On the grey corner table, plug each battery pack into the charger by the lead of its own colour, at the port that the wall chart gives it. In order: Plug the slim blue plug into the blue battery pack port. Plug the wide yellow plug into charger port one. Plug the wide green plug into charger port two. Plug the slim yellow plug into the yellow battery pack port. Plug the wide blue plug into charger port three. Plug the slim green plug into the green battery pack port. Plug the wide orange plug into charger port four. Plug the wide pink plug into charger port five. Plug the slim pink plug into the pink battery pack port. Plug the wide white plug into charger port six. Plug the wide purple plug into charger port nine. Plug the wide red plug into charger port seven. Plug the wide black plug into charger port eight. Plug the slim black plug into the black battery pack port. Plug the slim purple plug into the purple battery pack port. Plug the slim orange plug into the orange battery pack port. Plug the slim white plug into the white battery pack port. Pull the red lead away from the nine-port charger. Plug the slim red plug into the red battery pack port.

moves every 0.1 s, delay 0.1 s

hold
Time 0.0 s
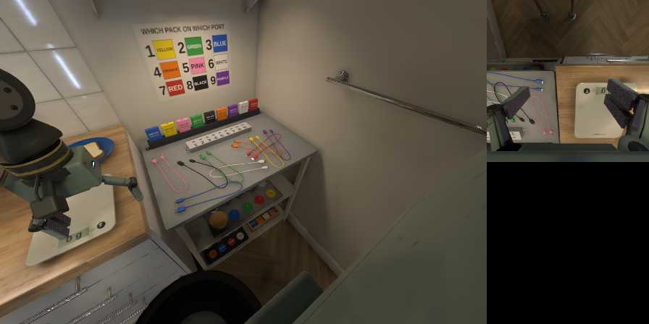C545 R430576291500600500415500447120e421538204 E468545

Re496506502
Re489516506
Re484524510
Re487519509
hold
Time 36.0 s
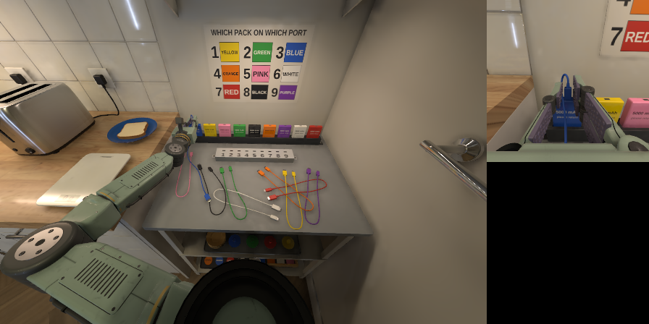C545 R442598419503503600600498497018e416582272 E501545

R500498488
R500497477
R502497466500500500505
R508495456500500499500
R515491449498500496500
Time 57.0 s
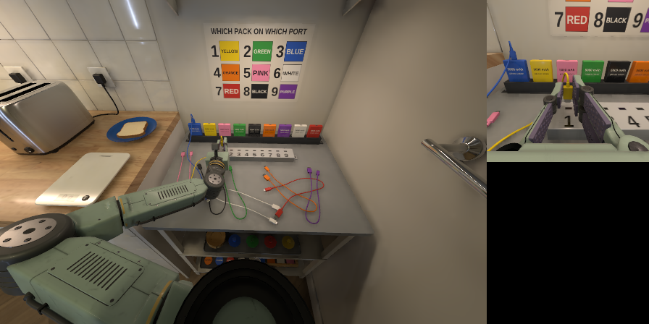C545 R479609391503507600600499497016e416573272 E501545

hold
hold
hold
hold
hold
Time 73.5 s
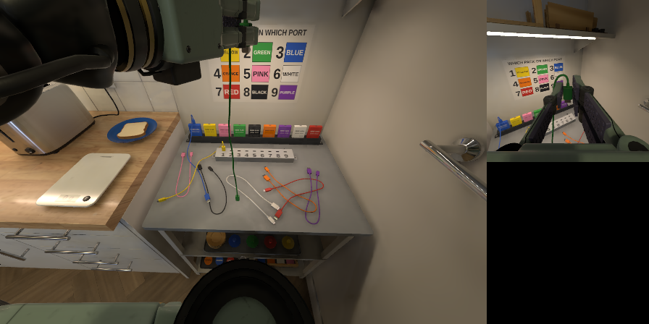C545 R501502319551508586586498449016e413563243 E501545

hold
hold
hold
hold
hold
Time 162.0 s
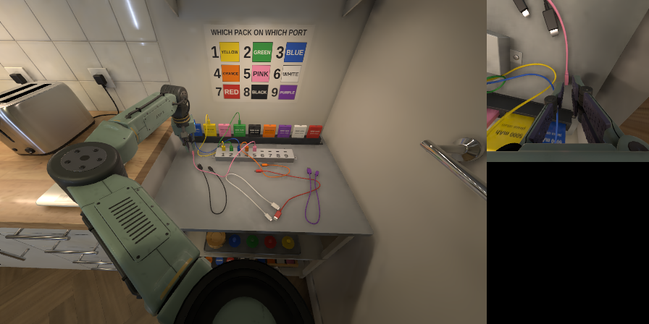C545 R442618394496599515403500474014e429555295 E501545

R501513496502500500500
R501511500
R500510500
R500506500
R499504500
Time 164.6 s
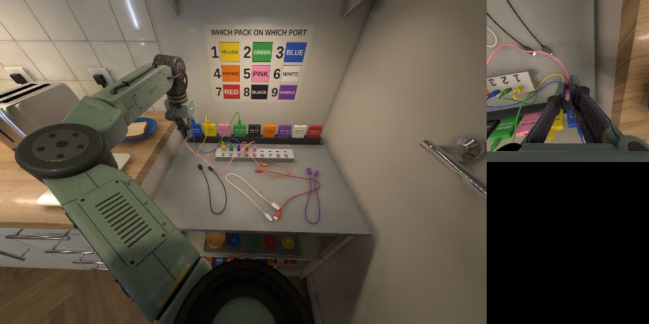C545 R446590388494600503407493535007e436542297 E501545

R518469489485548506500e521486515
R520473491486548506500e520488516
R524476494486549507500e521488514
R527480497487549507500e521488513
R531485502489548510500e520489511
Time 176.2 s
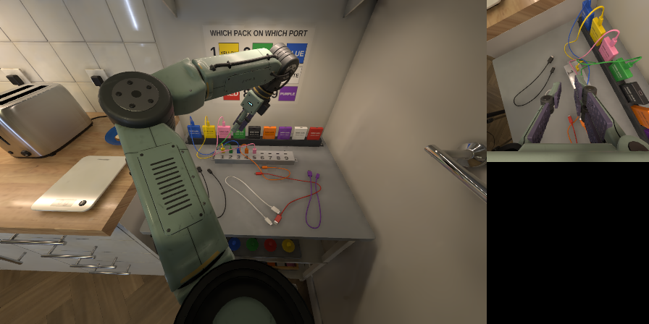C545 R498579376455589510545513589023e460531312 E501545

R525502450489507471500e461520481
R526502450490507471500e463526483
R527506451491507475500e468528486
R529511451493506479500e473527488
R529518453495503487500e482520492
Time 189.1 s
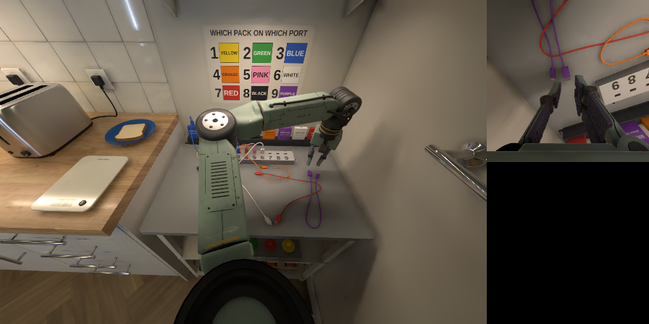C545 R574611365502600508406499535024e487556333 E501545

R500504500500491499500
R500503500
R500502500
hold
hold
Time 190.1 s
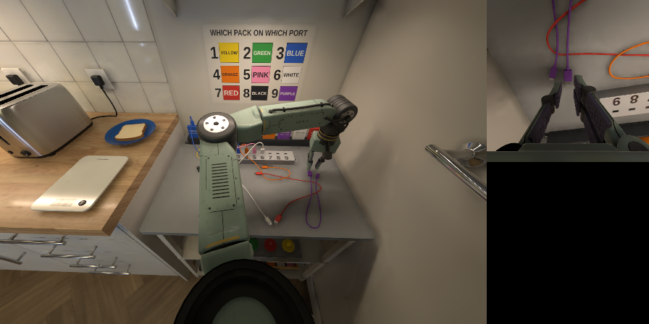C545 R574617365502600509402500521021e486559333 E501545

R500516499500498500500e500504501
R500514500
R500510500
R500508500
R500506500
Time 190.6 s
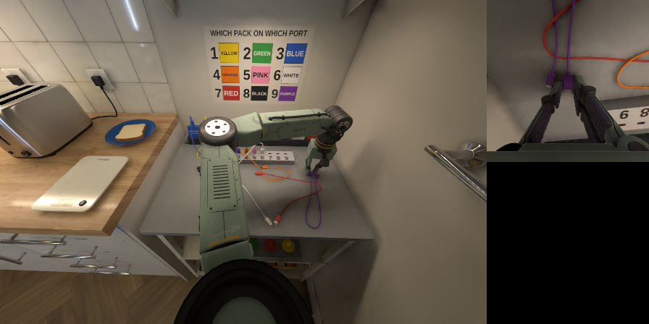C545 R574624365502600509402500519021e486562334 E501545

R500504499500500500503
R499502495
R498501492
R497500489
R498501490
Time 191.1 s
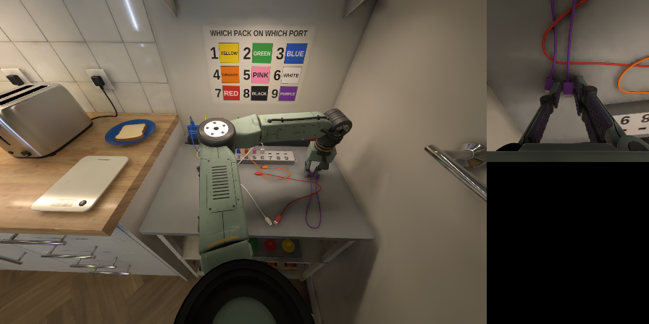C545 R573625362502600509402500519024e485562334 E501545

R499501493
hold
hold
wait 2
R500501500500500500476
hold
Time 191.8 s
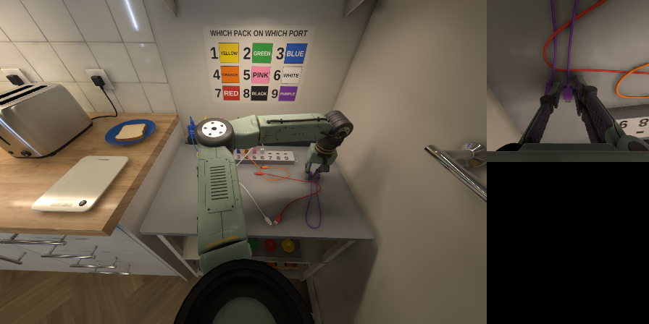C545 R573625360502600509402500519024e484562334 E501545

hold
hold
hold
hold
hold
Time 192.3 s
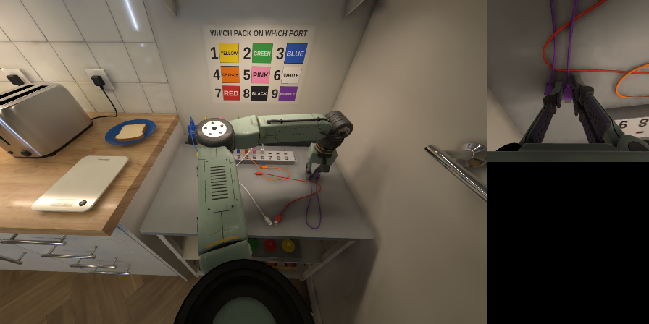C545 R573625360501600509402500519016e484562334 E501545

hold
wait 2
R500496500
R500489499
R499477497500501500500e498486497
R498467493501504500500e495481495
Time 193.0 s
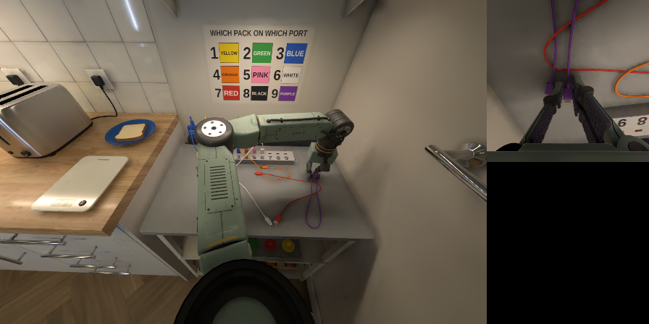C545 R573623360502600509402500519016e484562333 E501545

R495462483505514499500e486479492
R492464472509524498500e476481489
R489471465513532499500e469484487
R488478461515535500500e470488486
R489480460516536502500e472487485
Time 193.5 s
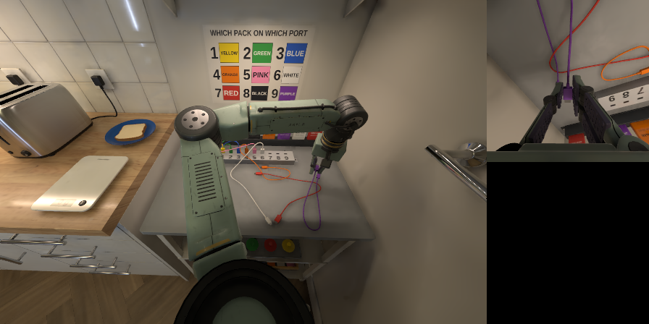C545 R570606350508598520412498547016e475552329 E501545

R490477461516535504500
R490471465517534505500
R490468471519533506500
R491465478521534508500
R492464485522534510500e483487484
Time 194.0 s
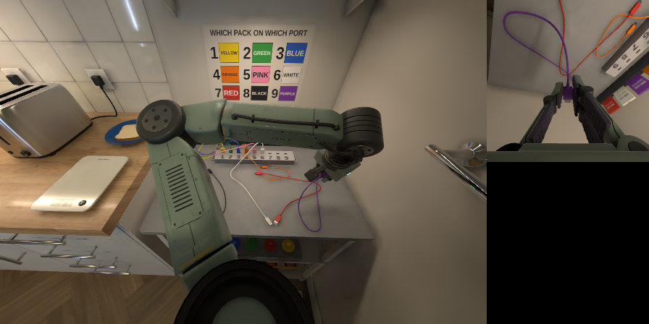C545 R564591330522587543462467586016e461544320 E501545

R492462488523533512500
R492460488525532513500
R492458488525529514500
R494456489524527515500
R494454491525525516500
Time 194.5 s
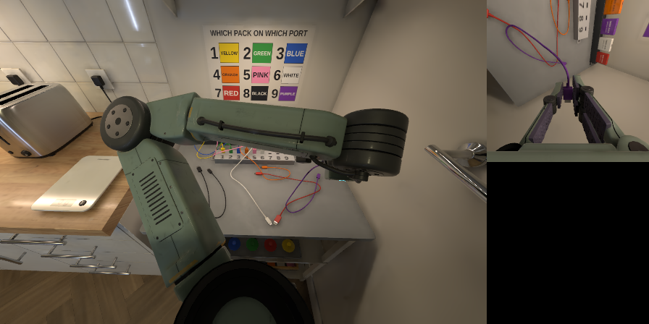C545 R560573324533573560515433573016e454540313 E501545

R495452493526524517500e491490487
R495450495526522518500e492490487
R496450494526520518500e494491489
R498450492527519519500e497490490
R499451489528517519500e499487490
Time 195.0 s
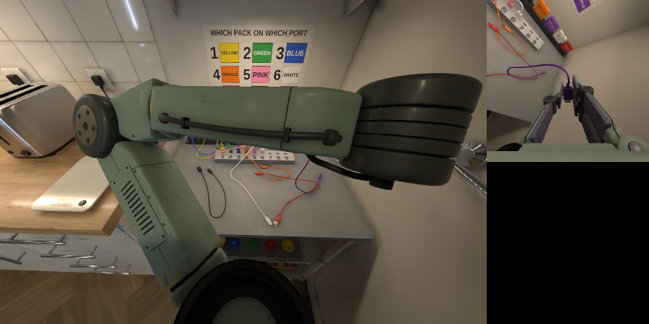C545 R557546319542552574562423518016e450534306 E501545

R501451488529516520500e501485490
R503451490529514521500e502485491
R505450495529513522500e503486491
R506452501529511522500e501489492
R507451508529509522500e506494501
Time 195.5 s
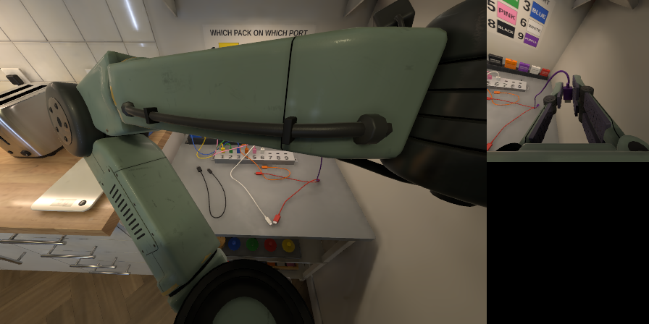C545 R558520315548529583583456467016e451527301 E501545

R507451512529507521500e509500508
R506459512522505516500e510503511
R504466510515503511500e513504514
R503476507508502505500e511503512
R502485505
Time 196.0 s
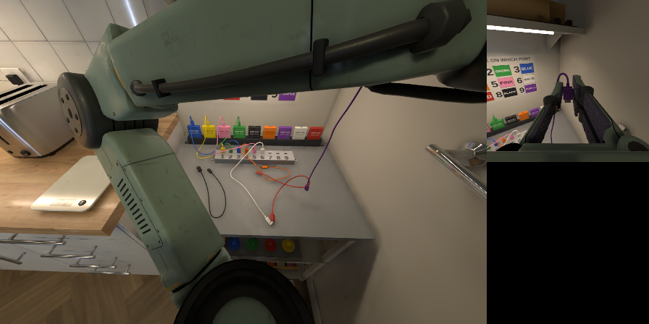C545 R561499320551511585586498449016e456527307 E501545

R501493503
R501497500501500500500
hold
R500500500
hold
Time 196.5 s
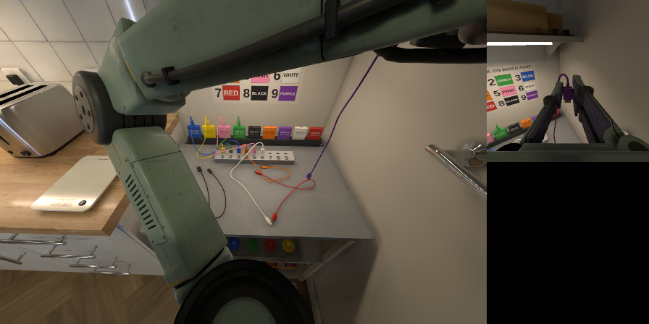C545 R562496321551509586586499449016e457527307 E501545

hold
hold
hold
hold
hold
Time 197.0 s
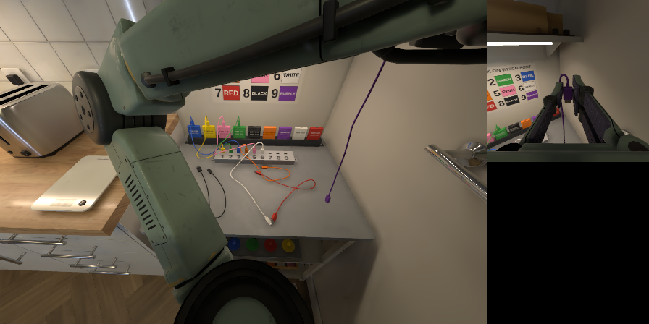C545 R561496321551509585586499449016e457527307 E501545

hold
hold
hold
hold
hold
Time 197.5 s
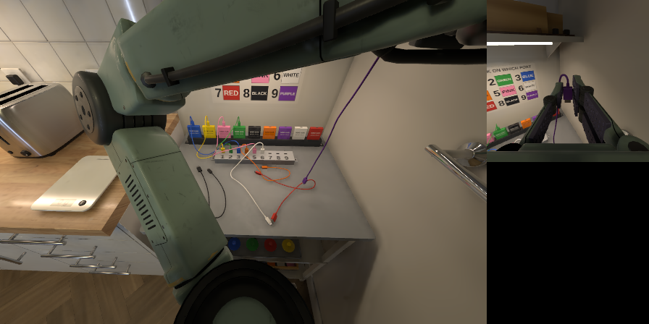C545 R561496321551509585586499449016e457527307 E501545

hold
hold
hold
hold
hold
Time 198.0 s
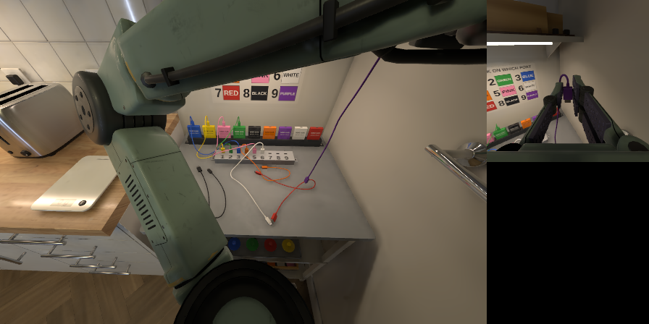C545 R561496321551509585586499449016e457527307 E501545

hold
hold
hold
hold
hold
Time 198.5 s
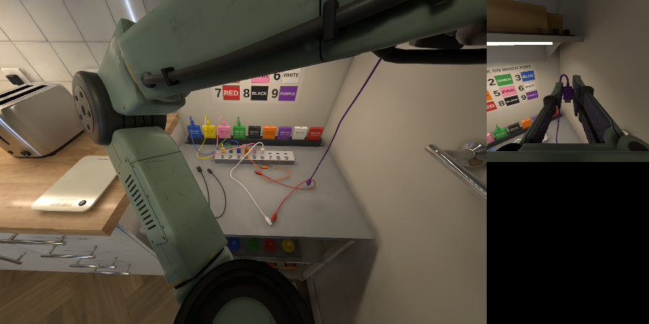C545 R561496321551509585586499449016e457527307 E501545

hold
hold
hold
hold
hold
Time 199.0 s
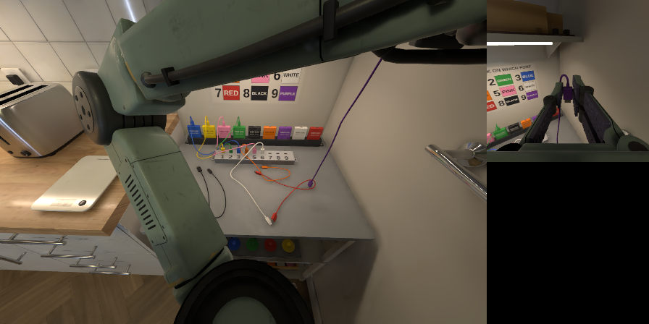C545 R561496321551509585586499449016e457527307 E501545

hold
hold
hold
hold
hold
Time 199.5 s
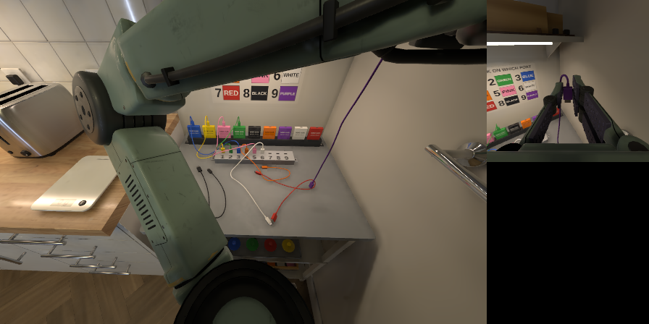C545 R561496321551509585586499449016e457527307 E501545

hold
hold
hold
hold
hold
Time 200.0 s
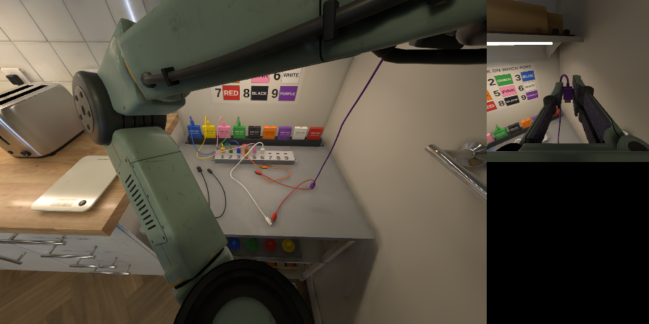C545 R561496321551509585586499449016e457527307 E501545

hold
hold
hold
hold
hold
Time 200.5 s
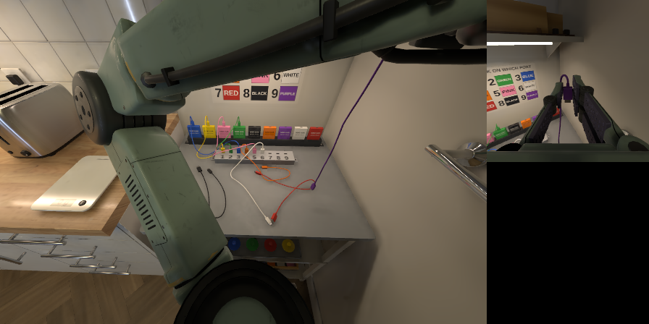C545 R561496321551509585586499449016e457527307 E501545

hold
hold
hold
hold
hold
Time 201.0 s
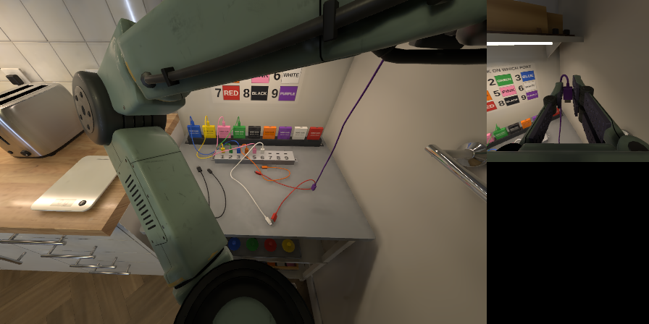C545 R561496321551509585586499449016e457527307 E501545

hold
hold
hold
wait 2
R504505502
R508512504500499500500e510504510
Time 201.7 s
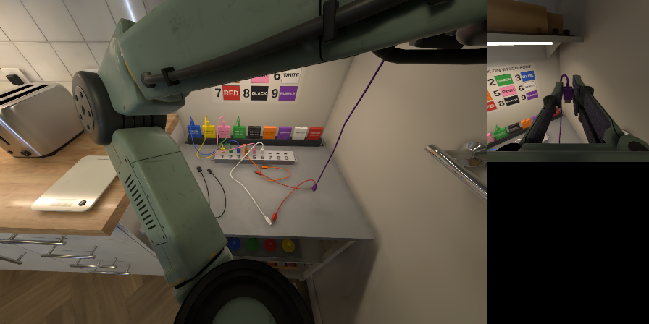C545 R562496321551509586586499449016e457527307 E501545

R512519506500497500500e517504515
R513523507500495500500e517499511
R511525509500492500500
R508527510500490500500
R508535516499489500500e521498509
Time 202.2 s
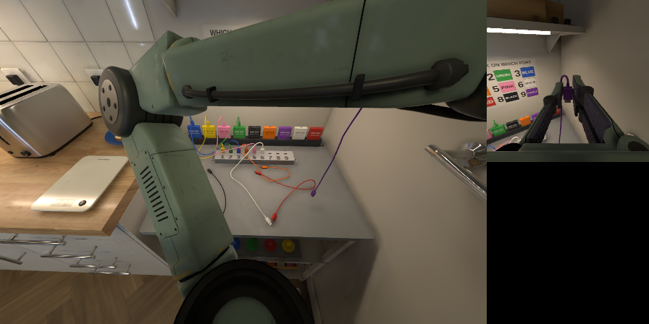C545 R567507325543509590590499457016e464525310 E501545

R511544520499490501500e524503515
R513555527499490500500e528513523
R511561531500489500500e526514521
R507567536500489500500e521516519
R501567540500490500500
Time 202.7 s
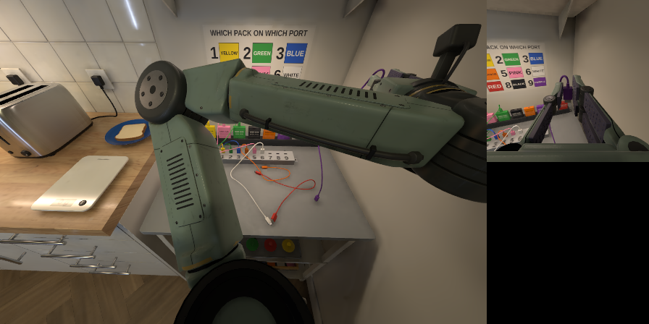C545 R573532337526509596597499474016e477530319 E501545

R491568542500490500500
R483566542499490500500
R475559539499490500500
R468555537499490500500
R464550534499493501500
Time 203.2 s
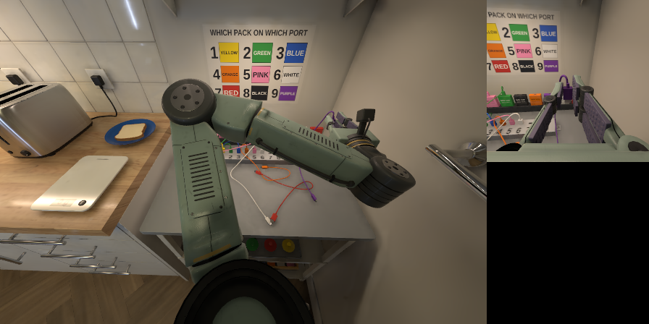C545 R567562356510509599600498490016e477538324 E501545

R464547532
R468545530500499500500
R474546529e479518498
R485548528
R494548527
